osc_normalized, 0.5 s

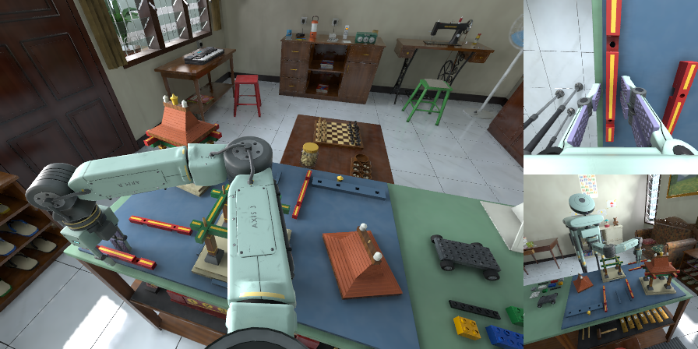R 556 364 31, 1 1 -100, 95 -31 1, 32. Base. Camera 240 -5 567, 75 -4 -66, -6 -100 0

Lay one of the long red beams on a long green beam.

[0.000, 0.000, 0.000, 0.000, 0.000, 0.000, 1.00, 0.000, 0.000, 0.000]
